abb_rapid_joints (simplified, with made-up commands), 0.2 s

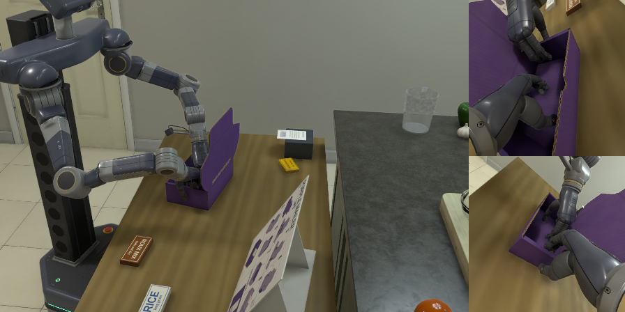R joints 33 53 -55 69 80 -85 -69, 530 -115 45, 5 7 -100, 0 100 7, 20, tips 15 29 124, 24 64 125, 6 64 125, -10 38 62, -21 40 59. L joints 33 61 -88 88 59 -54 2, 510 20 17, 2 2 -100, -61 79 0, 57, tips 14 -14 124, 23 -89 125, 6 -83 125, -10 -41 65, -22 -39 59. Torso joints 492. Base. Camera 1214 -1363 1008, -33 80 -50, 92 38 0
T_ROB_R: MoveAbsJ [32.7,53.4,-55.4,68.8,80.3,-85.1,-69.2], v10, fine, tool0;
T_ROB_R: g_MoveTo 20.3;
T_ROB_R: Set_thumb [15.1,28.8,124.1];
T_ROB_R: Set_index [23.5,64.0,125.4];
T_ROB_R: Set_middle [6.4,64.2,125.1];
T_ROB_R: Set_ring [-9.8,38.3,61.9];
T_ROB_R: Set_little [-21.5,39.5,59.3];
T_ROB_L: MoveAbsJ [32.7,61.4,-87.8,87.5,59.1,-54.0,1.7], v10, fine, tool0;
T_ROB_L: g_MoveTo 57.4;
T_ROB_L: Set_thumb [14.1,-13.7,123.7];
T_ROB_L: Set_index [23.3,-89.2,124.8];
T_ROB_L: Set_middle [6.2,-82.9,124.6];
T_ROB_L: Set_ring [-9.7,-40.8,64.7];
T_ROB_L: Set_little [-21.6,-39.4,58.6];
Set_torso [492.4];
Set_base [0.0,0.0,0.0];

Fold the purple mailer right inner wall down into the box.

T_ROB_R: MoveAbsJ [30.9,53.6,-56.1,64.9,80.4,-85.5,-69.8], v80, fine, tool0;
T_ROB_R: g_MoveTo 22.4;
T_ROB_R: Set_thumb [15.0,25.7,124.1];
T_ROB_R: Set_index [23.5,67.5,125.4];
T_ROB_R: Set_middle [6.3,67.8,125.1];
T_ROB_R: Set_ring [-10.3,41.9,77.9];
T_ROB_R: Set_little [-21.4,39.8,58.8];
T_ROB_L: MoveAbsJ [32.9,60.3,-88.7,86.3,58.9,-53.1,0.7], v50, fine, tool0;
T_ROB_L: g_MoveTo 59.2;
T_ROB_L: Set_thumb [15.1,-11.0,124.5];
T_ROB_L: Set_index [23.2,-86.2,125.1];
T_ROB_L: Set_middle [6.3,-83.4,124.9];
T_ROB_L: Set_ring [-9.7,-40.8,64.0];
T_ROB_L: Set_little [-21.2,-39.4,58.2];
Set_torso [490.2];
Set_base [0.0,0.1,0.0];
